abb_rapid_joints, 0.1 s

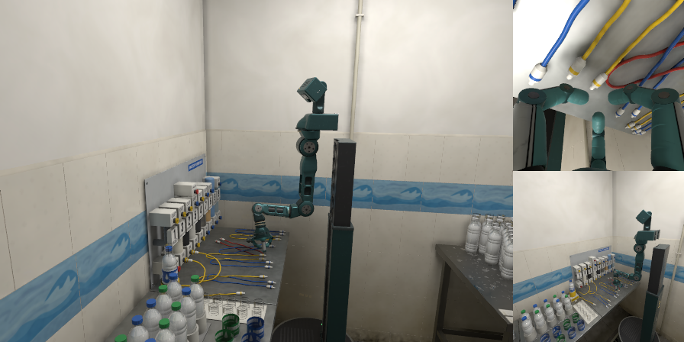R joints -10 -6 102 24 -104 94, 303 40 51, -8 -31 -95, 24 -93 29, 31, tips 0 -24 137, 20 12 136, -21 12 136. Torso joints 827. Base. Camera 156 1746 849, 11 -97 -20, -99 -11 1
MoveAbsJ [-10.2,-6.1,101.9,23.5,-103.8,94.3], vmax, fine, tool0;
g_MoveTo 30.6;
Set_thumb [0.0,-23.5,136.6];
Set_index [20.3,11.7,136.2];
Set_middle [-20.6,11.9,136.2];
Set_torso [827.1];
Set_base [0.0,0.0,0.0];

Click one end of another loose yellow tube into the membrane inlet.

MoveAbsJ [-9.6,-6.0,101.6,23.9,-103.8,93.6], vmax, fine, tool0;
g_MoveTo 30.3;
Set_thumb [0.0,-23.7,136.8];
Set_index [20.7,11.5,136.5];
Set_middle [-20.4,11.8,136.3];
Set_base [0.1,0.0,0.0];
